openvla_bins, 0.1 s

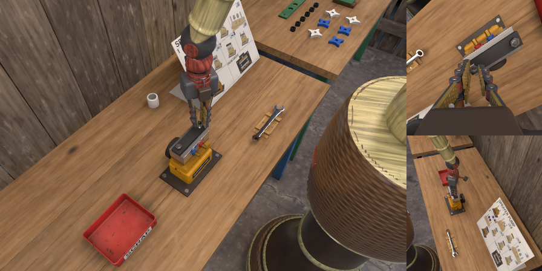R -12 -47 907, 0 61 79, -93 29 -22, 16. Camera 902, 0 -60 -80

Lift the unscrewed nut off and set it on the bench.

129 124 126 128 130 130 19
